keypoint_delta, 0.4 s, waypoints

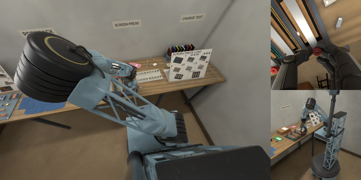R -41 748 456, 0 100 0, 95 0 -31, 25, tips 0 -22 175, 30 12 175, 0 27 179, -30 14 176. Base. Camera 805, 0 85 53, 100 0 0

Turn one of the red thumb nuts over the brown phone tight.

R501500499523500509476500494t500513495i500500500m500483495r500500500 B500500500
